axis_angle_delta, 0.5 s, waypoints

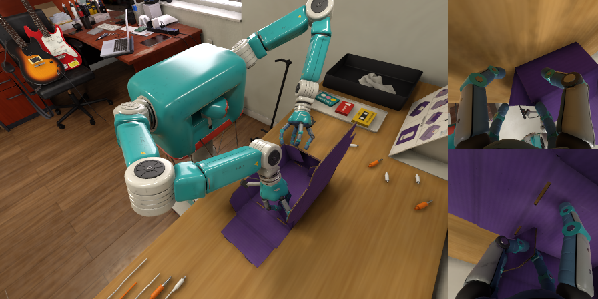R 518 -118 39, 36 -2 -93, 33 94 11, 0, tips 0 4 115, 74 0 123, 0 13 121, -47 0 122. L 416 137 58, 30 -70 -65, 86 49 -13, 76, tips 0 45 123, 44 0 123, 0 -45 123, -38 0 120. Base. Camera 642 -446 672, -50 47 -73, 73 68 -6

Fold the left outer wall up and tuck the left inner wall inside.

right position: 0.0 -0.1 -1.8; rotation: -0.67 -0.70 -0.23 1.9; thumb: 0.0 0.9 -0.8; index: 0.1 0.0 0.0; middle: 0.0 -1.9 -1.0; ring: 0.4 0.0 0.3
left position: 3.5 -1.3 0.7; rotation: -0.30 0.86 -0.41 3.7; thumb: 0.0 0.0 0.0; index: 0.0 0.0 0.0; middle: 0.0 0.0 0.0; ring: -1.6 0.0 0.5
base: 0.0 0.0 0.0
